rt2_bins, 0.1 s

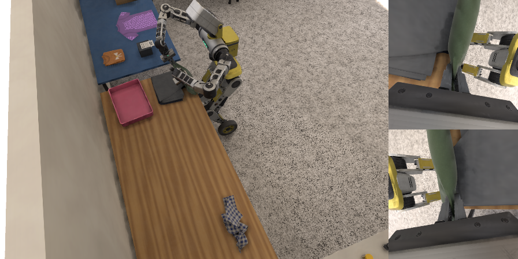R 347 -89 902, -34 32 -89, 94 6 -33, 7. L 334 107 903, -29 -36 -89, -94 -6 33, 8. Base. Camera 666 1423 2393, -14 -51 -85, -93 36 -5

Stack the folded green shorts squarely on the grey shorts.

0 138 128 128 129 132 128 242 138 129 127 127 132 130 244 128 128 128
